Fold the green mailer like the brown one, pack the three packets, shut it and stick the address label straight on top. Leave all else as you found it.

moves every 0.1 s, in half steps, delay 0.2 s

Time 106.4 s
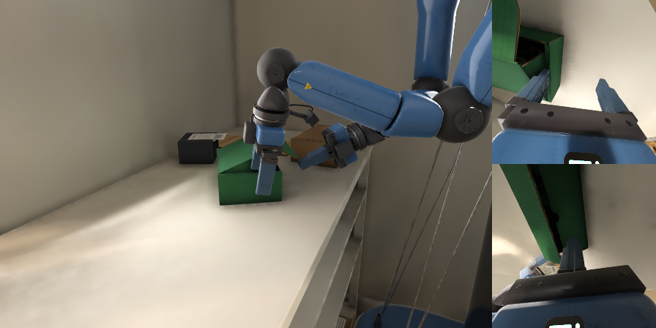C519 R525570449410542491542591505000e636535511 L504568420485597517507518402090e590530397

R485458500
R492448500
R490448499
R486448498
R482448499
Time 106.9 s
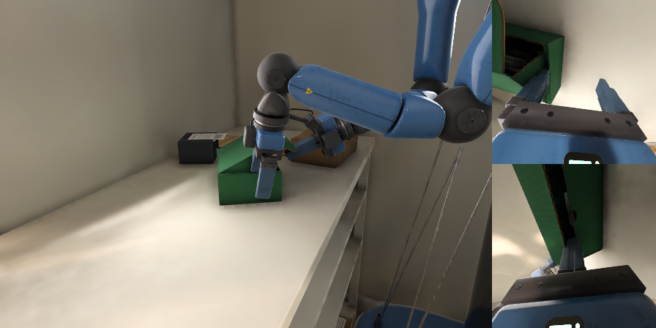C519 R521560449410542491542591505000e633536508 L504569420485597519507520402090e590530397

R478450498
R478456498
R484472500
hold
hold
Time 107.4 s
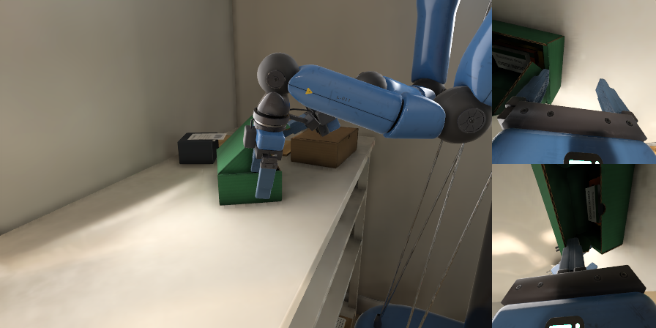C519 R517548449410542491542591505000e630536505 L504569420485597519507520402090e590530397

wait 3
R494504498
hold
hold
R519498505
R542496512
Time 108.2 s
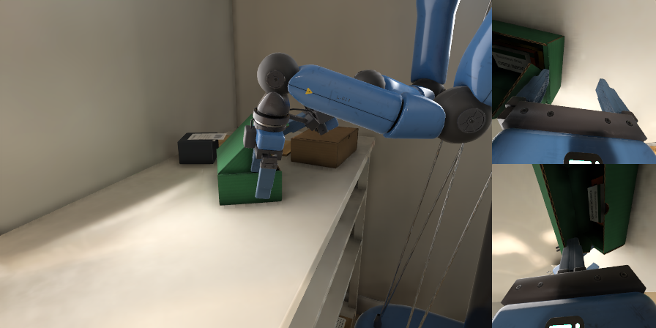C519 R517548449410542491542591505000e630536504 L504569420485597519507520402090e590530397

R552496515
R545492517501502498517 L499508498
R522474525501502482500 L488484490
R497456534503500466536 L471462484
R477452539503500459500 L437462480
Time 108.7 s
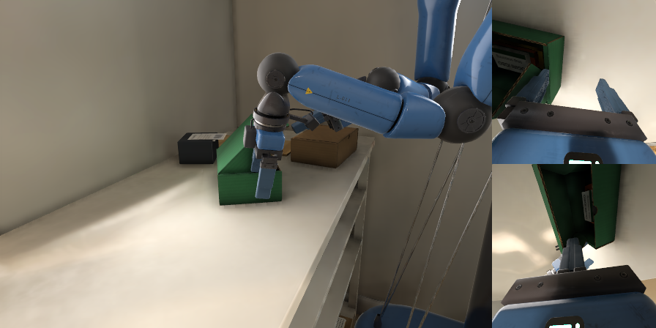C519 R528546452411544492544590505000e636535511 L504568419485597518507519402090e589530397

R462460539504500457540 L408482487
R453468541505500460532 L403494512500502500500
R451472540504500464500 L415500543504502499500
R470484527502500478500 L440500579507500498500
R493494510 L461500601507500498500
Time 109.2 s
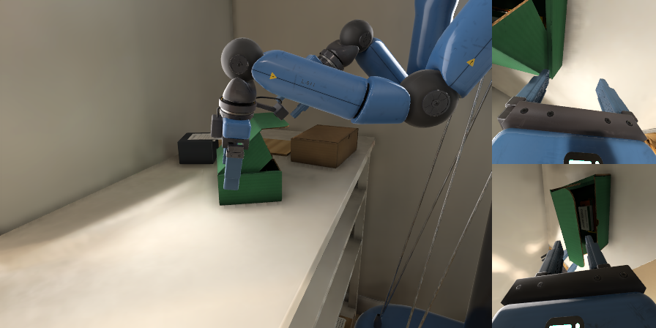C519 R519535463433574494574567507054e615536495 L484562419486597518507519402090e568518399

L473502611507502498500
R506498500500500500500 L476504606509502498500
L484524581507500498500
R498500499 L494544552
L509544527
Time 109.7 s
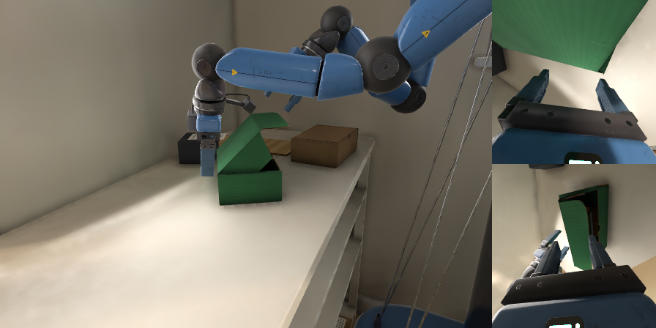C519 R517533466438579494578562508054e612535494 L474564445489596524507525403090e556505411

L520532510502500501500
L518516501
hold
hold
hold
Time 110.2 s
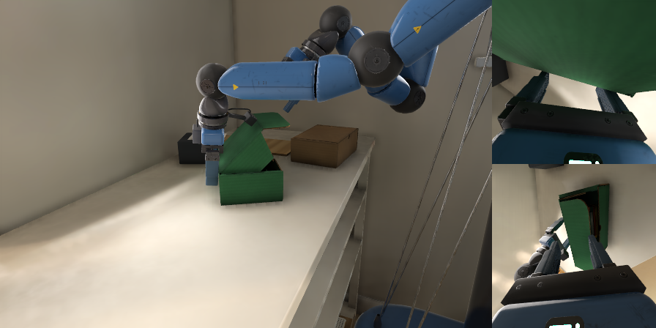C519 R517534465439579494578562508054e612535494 L476572450489596525507526404090e558507412

hold
hold
hold
R502498499
hold
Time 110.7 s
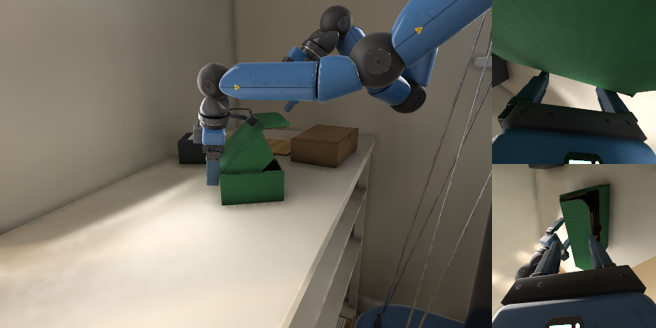C519 R517534466439579494578562508054e612535494 L476573450489596525507526404090e558507412

hold
hold
R484524498501498498503
R470550496501498496507
R468556497501498498500
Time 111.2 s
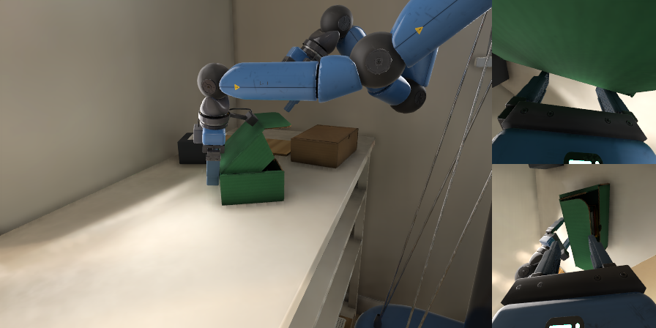C519 R516536465439579494579561508054e611535494 L476572450489596525507526404090e558507412

R472552496500498500494
R474542497499500502500 L504500501
R474532497499500504481 L506500500
R472530496499500504500 L511500499501500498500
R469540498499500504481 L515500500501500498500
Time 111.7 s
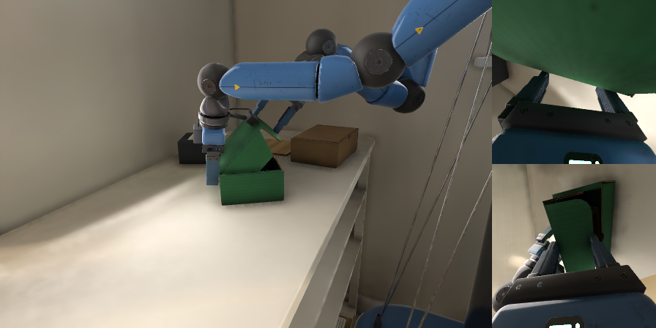C519 R508546464438578493578562509060e611535495 L476572450488596525508526404090e558507412

R476552497500500506500 L518502503
R484560500500502506500 L522502504
R494502498501500498500 L494504498501500498500
R488492499502500494500
hold
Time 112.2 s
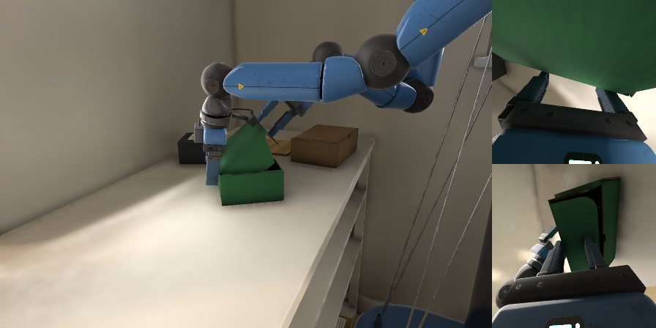C519 R509548464432572490572569508041e617536497 L475572449485596523511525404090e559508412

hold
L504498501
R502498501500500500511
R496506501501498498500
R491514504502496499507 L501498502
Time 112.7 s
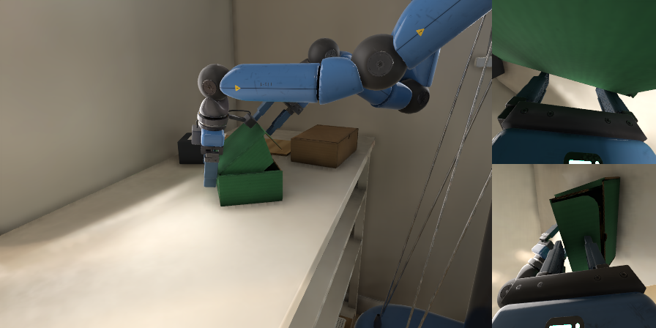C519 R507548464433574491573568509041e615536496 L475573449485596524510525404090e559508411

R487518503 L503500503
R485518500 L504500501
R487518501501500502491
R490516499501500504500 L506500502
R494510500
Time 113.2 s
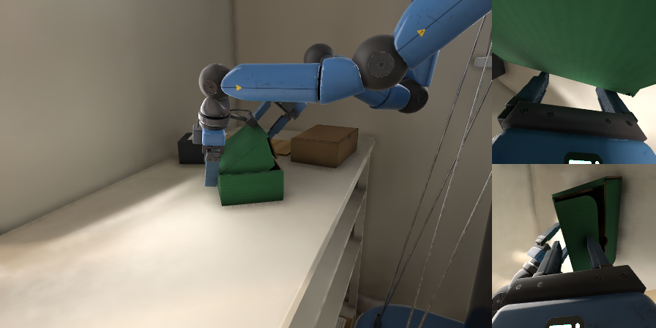C519 R504553464434574490573567511043e614536496 L475573449485596524511526404090e559508412

hold
hold
hold
R506514500497500510496
R516528500498498516500
R528526504
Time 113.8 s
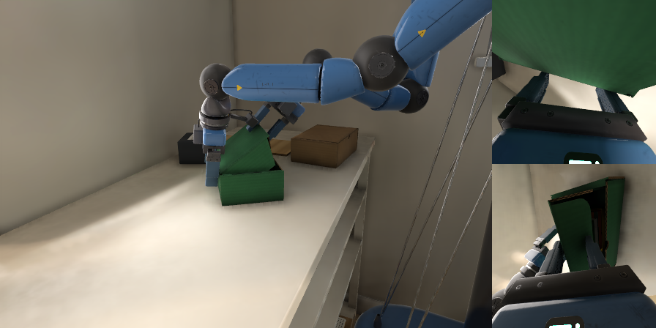C519 R504555464431572490571570510044e617536497 L475573449486596524511526404090e560509412

R534520505501500496510
R536526506503500476509
R532536503505500462500
R522544502507500460500
R514550502505500466500
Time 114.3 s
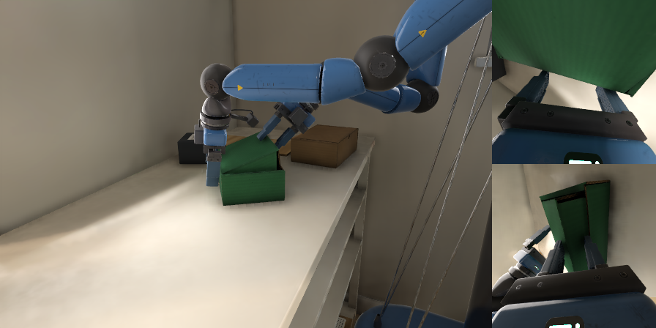C519 R513563465440579491578561512054e621536498 L476573449486596524510526404090e560509412

R506532502504500480500
hold
R502500501
hold
hold
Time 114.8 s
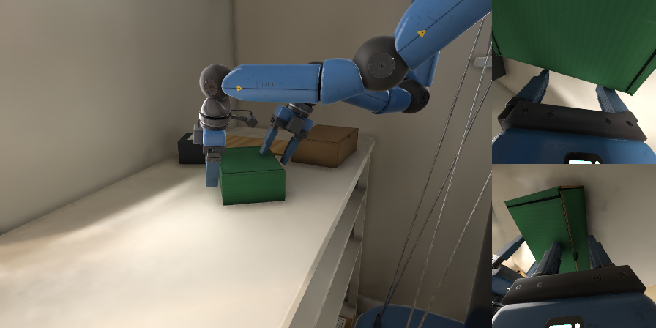C519 R514570466453588493587547513052e615536497 L475573449486596524510526404090e560509412

hold
R518456503498500508500 L487464496501500498500
R533414509498500516497 L480428490501498496500
R517420530497502524500 L501418475498500499500
R490444551498506529492 L531428457495502505500
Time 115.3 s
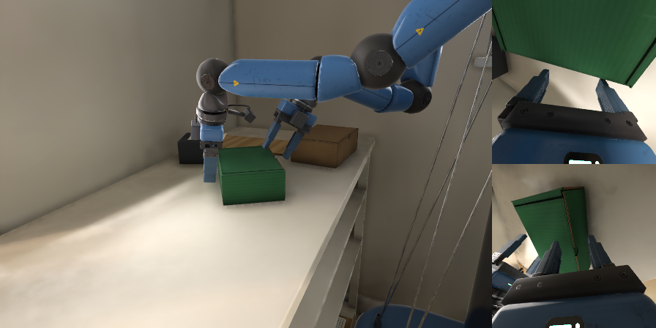C519 R518561467448585492584553513052e620536498 L473565448487596524511526404090e557506411

R465470571499510533500 L554450434493502509500
R446496587498510535495 L572478414490502512500
R439510597498512535500 L581496404488504513500
R438512601498514535496 L582496401488504513500
R438512601500512535500 L582496401487504515500
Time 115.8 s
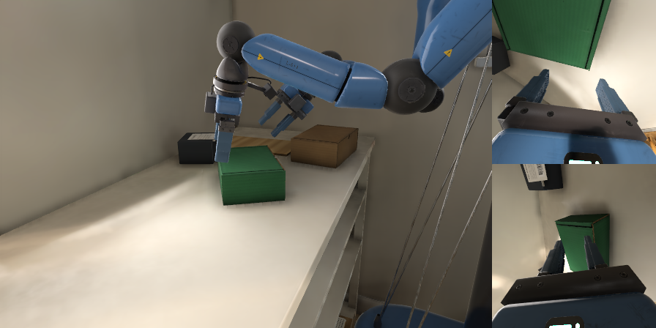C519 R508555487425566496565575505039e629536500 L488553429478596518507520402090e575522403

R440512602500512535495 L584496401487504515500
R442510602498514535500 L583496403488504513500
R441510600498514535500 L583496403488504513500
R459508572499510525500 L582494401488502513500
R485504531 L582494401487502515500
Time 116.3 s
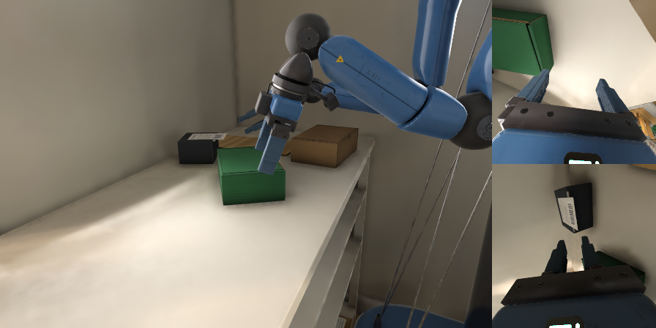C519 R491558514408538504538593498030e625536500 L511552403465593509501510400090e602534393

R498500506501502502500 L584494401487504515500
L583494403490504514500
L559496431491502510500
L524498474
hold
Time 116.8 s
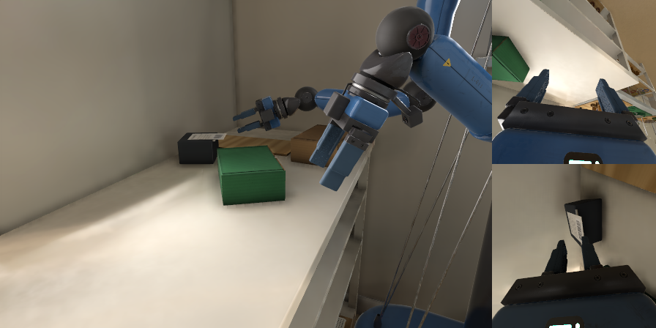C519 R490558518406533507533594498030e623536500 L531550378453588502497501400090e627536393

hold
hold
hold
hold
R504496501 L502500499
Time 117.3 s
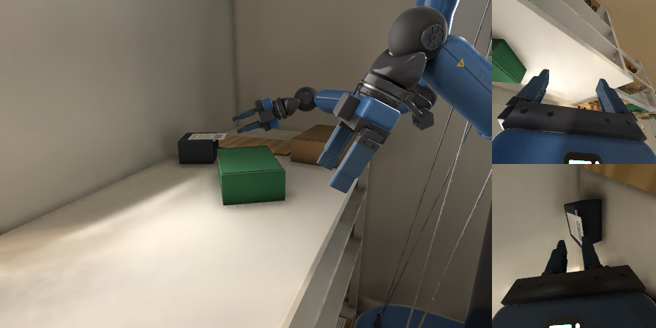C519 R489558518406534507534594497030e623536500 L531550378453588501497499400090e627536393

hold
hold
R479522502
R460542503
R449538502
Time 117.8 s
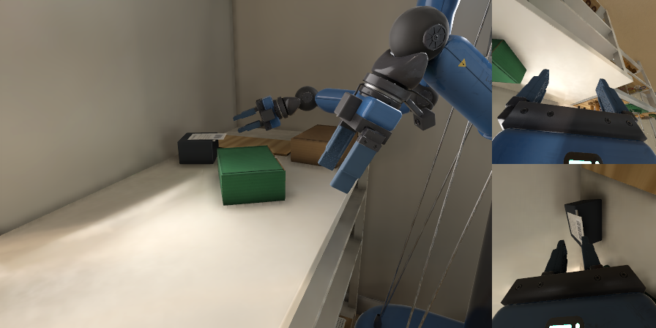C519 R488560518406534507533594498030e622536500 L532550378453588501498499400090e627536393

R449524504500500500493
R468508503
R492496500
R502494499500500500493
R504492501
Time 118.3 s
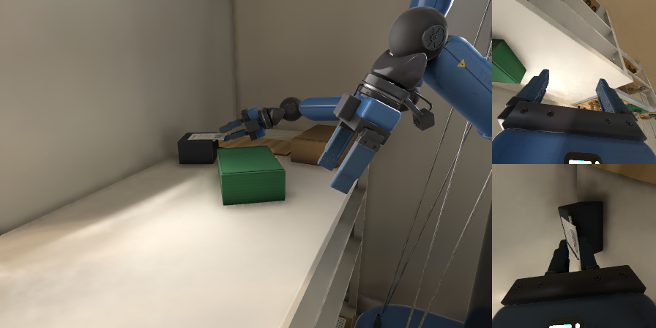C519 R478565519406533507533594497017e612536502 L531550378453588501498499400090e627536393

R502494501500500500494
hold
R500500500501500498497
hold
R500498500500500500497
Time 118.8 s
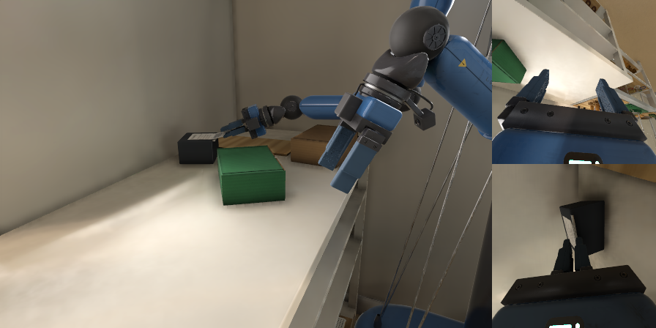C519 R478564519406534507534594498005e612536502 L532550378453588501498499400090e627536393

hold
hold
hold
hold
R500502500
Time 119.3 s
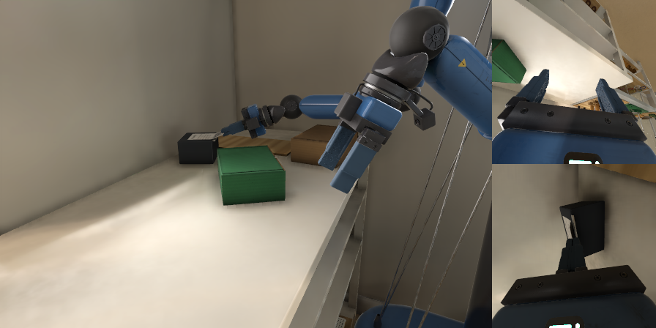C519 R478564519406534507534594498000e612536502 L532550378453588501498499400090e627536393

hold
hold
R491480502
R483458501 L497500503502496501490
R474440503 L480500526509474496500
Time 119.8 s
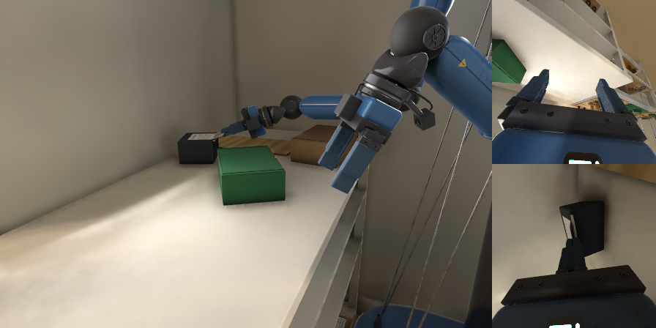C519 R477561519406534507534594498000e611536502 L532550378453588501498500400090e627536393

R475438501 L464498548515450492480
R486432492500498500500 L455496558517442490500
R500430477 L456498560519440491488
R526458443500494500500 L458498561521438491500
R546490409501490498500 L460496561521438491490
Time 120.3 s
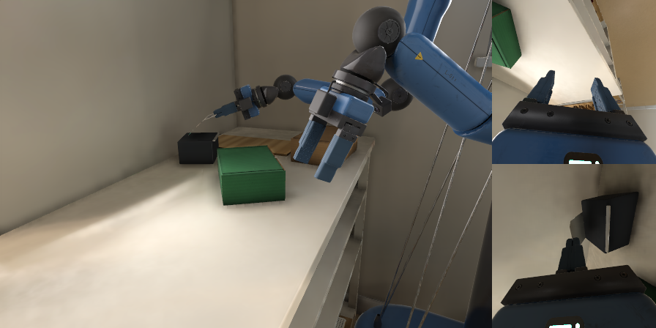C519 R473545517406534506534594498000e607535502 L522550390460592494540511409061e615536392

R555504395501490498500 L460496561519440491500
R553508394500490500500 L458496561519440491490
R553510394500490500500 L456498560519440491500
R553510394499490498500 L457498563521440491490
R553510394499488498500 L457496565521440493500
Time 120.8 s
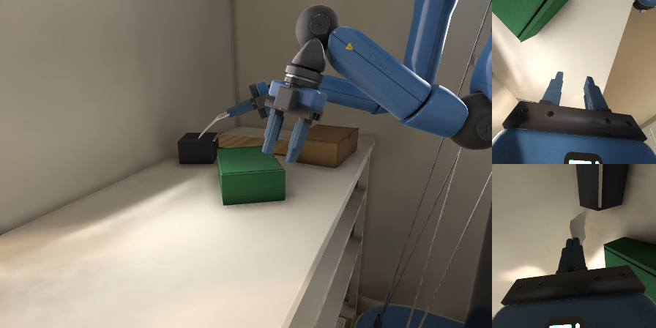C519 R488545490406535498535594501000e621536499 L511549407474596491584518449041e594532398

R553510394501488498500 L457496563521438493491
R555510395501490498500 L457496563521438491500
R550508402498490499500 L460496559519444491500
R530506438498492499500 L478498535512466495500
L493500510504488499500
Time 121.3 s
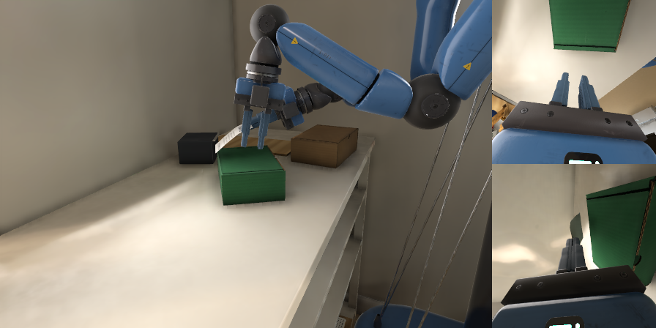C519 R503548460408536489536593504000e628536502 L498548425486599498599514510022e577523405

hold
hold
R507520498 L492508537501502496500
R511540497 L482516578500502492500
R510542501500502500500 L478520592501500490500
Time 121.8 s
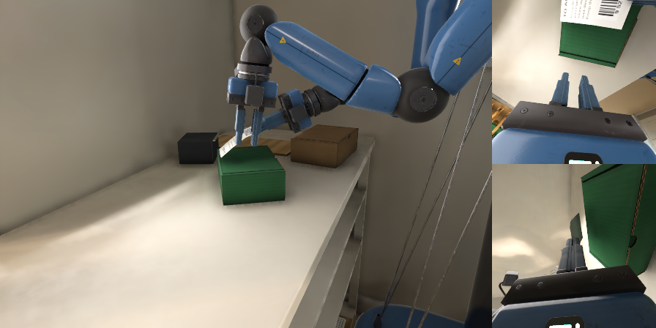C519 R504550459408537488536593505000e629536502 L497549429487599499598513512022e575521407

R512538503 L478520592501500490500
R514534502 L481526584502502492500
R513532499 L486532573502502494500
R511528499 L491544554501500496500
R508522500 L495552534
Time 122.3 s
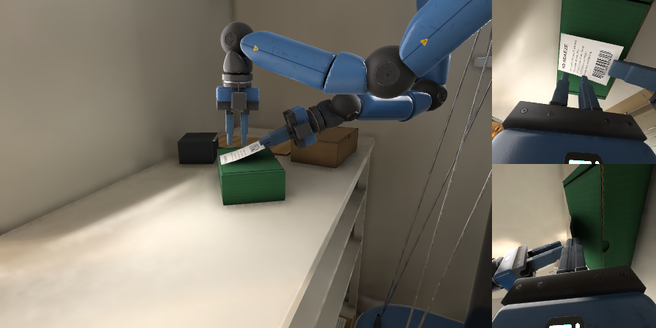C519 R507560459408536489536593504000e632536504 L491556452496600499599504511022e565511419

R504514499 L498544516
L499528504
L500520500
L501520498
R500496500
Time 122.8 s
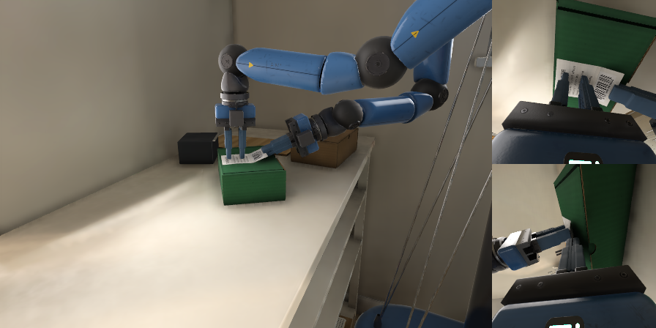C519 R508564459408537489537593504000e632536504 L490566457497600499599503511022e564509422

hold
hold
R498492499500500500508
R498488499500500500513
R496484499 L501512498
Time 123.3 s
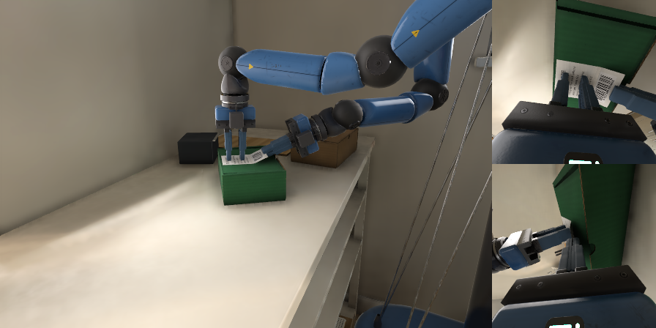C519 R508564459408538489538592504001e632536504 L490567457497600500599503511022e564508422

R498484499499500504516
R500492500
R506496502
R524494505
R542490506501500498500
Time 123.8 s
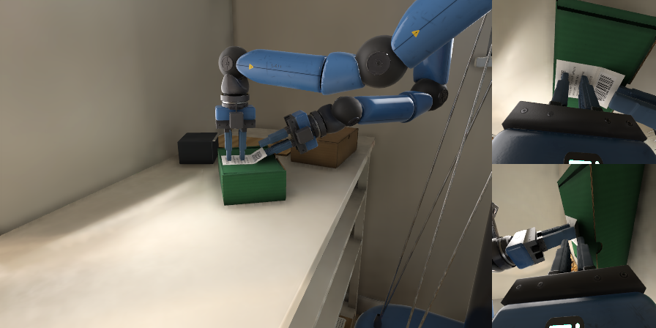C519 R509561459408537489536593504017e632536504 L490567457496600500599504511022e564508422

R562474507501500490500
R575458515502500484510 L502510499
R573450537503498482500 L515494500
R563448564502500484525 L533478501
R545454590501500490500 L555480505
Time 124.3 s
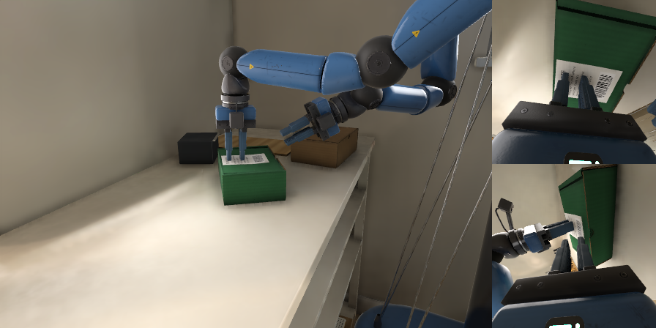C519 R525553464412546489546589506024e644533512 L492566457497600500599503511022e565510421

R528460606501500498518 L571496507
R520464605 L551516504
R517468600 L518528501
R508480567 L500524500
R499494527
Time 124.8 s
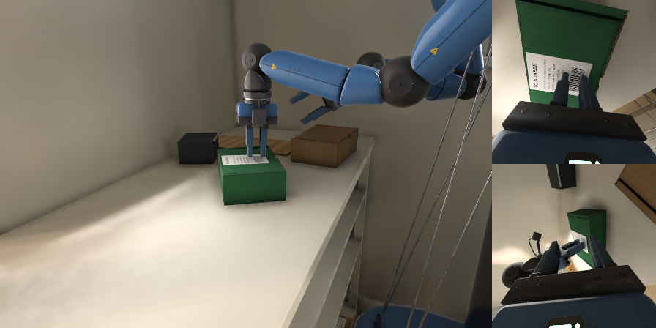C519 R534542491414549489549587506056e662528503 L504567459496600500599504511022e575518419

R496502505
hold
hold
hold
hold
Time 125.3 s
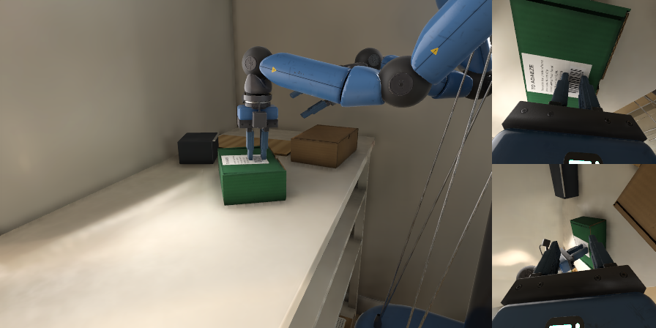C519 R534541494414549489549587506056e663528499 L504567459497600500599503511023e575518419

R496502501
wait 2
L501464482501500504507
L508424458500500508528
L515424425500500516500
L523444396500500521540
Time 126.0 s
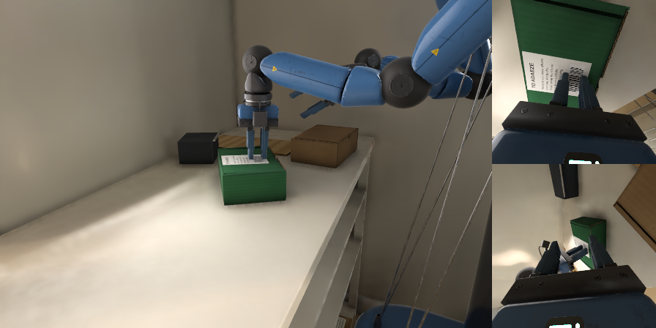C519 R533541494414549489549587506056e663528499 L504562456494600500599506511022e577520417

L527456383502500523540
L527458383499500525540
L525458382499500525540
L522460392500500523529
L515476433
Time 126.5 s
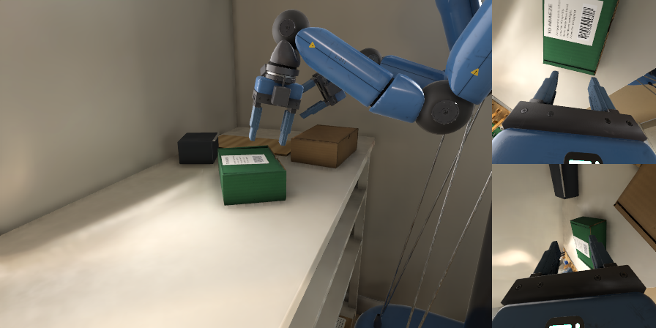C519 R534541494414549489549587506056e663528499 L511547428474596501596526511072e593531402

R500500500 L505492476497500503500
hold
L499500502
L499500502500500500500
hold
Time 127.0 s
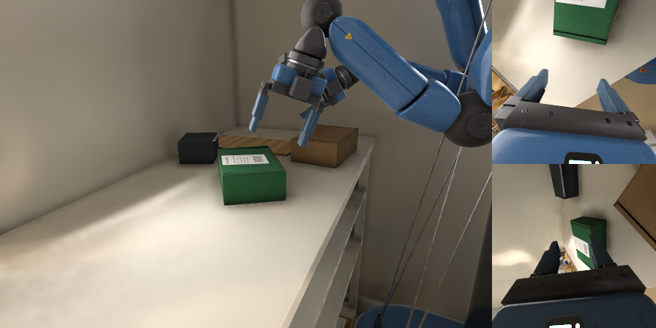C519 R533541494414549489549587506056e663528500 L513543416466594500593534511094e597533399

R502498499
R502498499
hold
hold
hold
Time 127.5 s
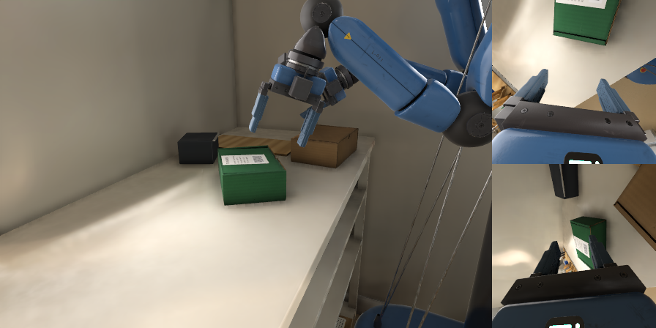C519 R534541494414549489549587506056e663528500 L513543416466594500593534511094e597533399

hold
hold
hold
hold
hold
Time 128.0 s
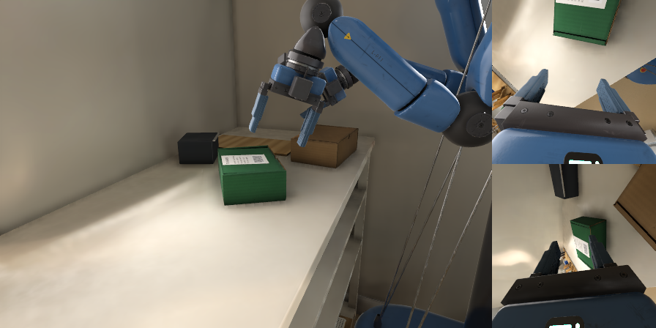C519 R534541494414549489549587506056e663528500 L513543416466594500593534511094e597533399

hold
hold
hold
hold
hold
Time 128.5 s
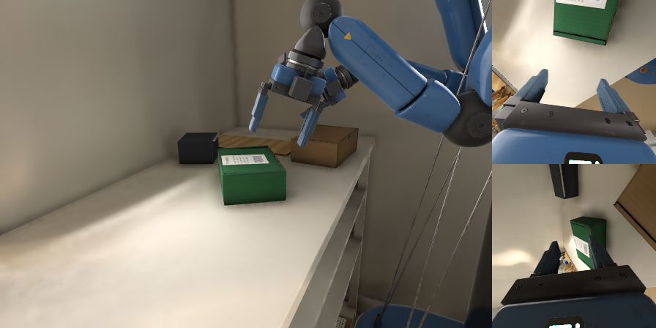C519 R534541494414549489549587506056e663528500 L513543416466594500593534511094e597533399

done
